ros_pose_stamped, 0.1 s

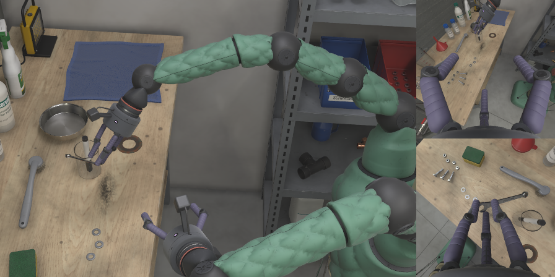R 821 1 1105, 49 46 -74, 85 -42 31, 26. L 600 335 1288, 37 -82 -43, -75 -54 37, 102. Camera 508 1101 2308, 2 -70 -71, -100 -6 3
right_pose: {position: {x: 0.8211, y: 0.0015, z: 1.1047}, orientation: {x: -0.763, y: -0.536, z: -0.357, w: 0.050}}
right_gripper: {position: 0.0259}
left_pose: {position: {x: 0.5997, y: 0.3354, z: 1.2884}, orientation: {x: 0.793, y: -0.296, z: 0.377, w: 0.376}}
left_gripper: {position: 0.1020}

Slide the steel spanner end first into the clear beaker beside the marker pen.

right_pose: {position: {x: 0.8265, y: -0.0189, z: 1.1283}, orientation: {x: -0.803, y: -0.448, z: -0.381, w: 0.094}}
right_gripper: {position: 0.0000}
left_pose: {position: {x: 0.5994, y: 0.3356, z: 1.2885}, orientation: {x: 0.793, y: -0.297, z: 0.377, w: 0.375}}
